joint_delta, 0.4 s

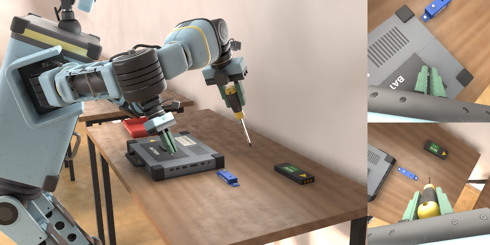R joints 129 56 -90 106 -89 81 -4, 543 -272 283, 34 12 -93, 78 -60 20, 33. L joints 71 19 -70 123 -143 92 41, 393 -23 73, 32 -33 -89, -70 -71 1, 8. Torso joints 433. Base. Camera 173 -1448 584, 18 94 -28, 98 -20 -5

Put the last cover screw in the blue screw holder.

R500500500499500500499467 L528464515439531487469492 B500500500
